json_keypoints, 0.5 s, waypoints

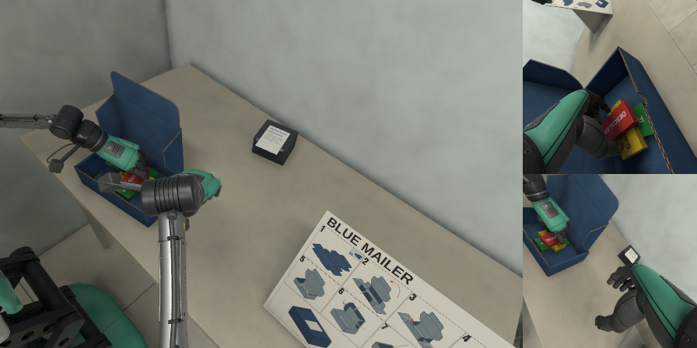R 422 -208 229, 1 0 -100, 84 54 0, 62, tips 15 8 125, 21 85 125, 4 85 125, -13 86 122, -28 88 109. L 453 84 55, 31 12 -94, -38 92 -1, 37, tips 15 -11 124, 15 -82 125, 6 -44 74, -10 -40 66, -21 -40 59. Base. Camera 209 -495 775, 54 35 -76, 66 -74 13
{"right": {"points": [421.0, -207.0, 349.2, 387.4, -229.9, 229.0, 456.1, -185.2, 229.3], "thumb": [14.8, 8.1, 124.6], "index": [21.3, 85.1, 125.3], "middle": [4.4, 85.1, 125.3], "ring": [-12.6, 85.7, 121.5], "little": [-27.5, 87.8, 109.5]}, "left": {"points": [416.5, 70.4, 167.9, 442.3, 111.0, 54.3, 464.1, 57.8, 54.8], "thumb": [14.9, -10.5, 124.1], "index": [14.9, -82.3, 125.3], "middle": [6.3, -43.8, 74.1], "ring": [-10.0, -40.4, 65.8], "little": [-21.1, -39.6, 59.0]}, "base": [0.0, 0.0, 0.000]}

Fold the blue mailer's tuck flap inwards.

{"right": {"points": [420.9, -207.0, 349.3, 387.3, -229.9, 229.1, 456.1, -185.2, 229.4], "thumb": [14.9, 7.6, 124.6], "index": [21.3, 84.5, 125.3], "middle": [4.4, 84.5, 125.3], "ring": [-12.5, 85.2, 121.5], "little": [-27.0, 87.1, 109.5]}, "left": {"points": [391.8, 64.9, 226.2, 417.7, 105.4, 112.6, 439.5, 52.5, 113.1], "thumb": [15.0, -10.4, 124.1], "middle": [6.3, -43.8, 73.8], "ring": [-10.0, -40.4, 65.9], "little": [-21.2, -38.6, 59.9]}, "base": [0.1, 0.0, 0.000]}
